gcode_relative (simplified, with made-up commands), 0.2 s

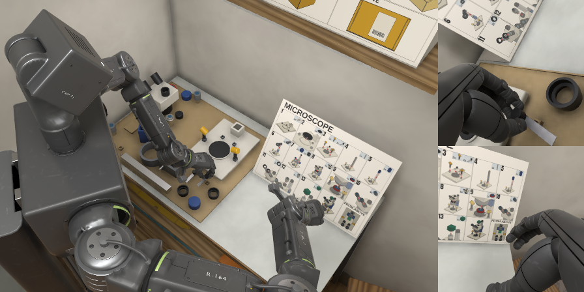R 550 -92 270, 0 31 -95, 100 -1 0, 55, tips 13 6 104, 20 73 105, 5 73 106, -8 34 55, -18 32 50. L 392 257 57, 8 5 -100, -100 2 -8, 7, tips 13 -28 105, 21 -49 106, 5 -47 105, -9 -35 51, -18 -34 46. Base. Camera 149 -554 1278, 21 59 -78, 94 -34 0

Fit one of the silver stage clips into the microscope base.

T1 G91 G1 X0.0 Y-0.3 Z-0.1 A0.0 B0.0 C0.0 S54.6
T2 G91 G1 X14.2 Y22.0 Z10.9 A0.0 B0.8 C0.2 S0.0
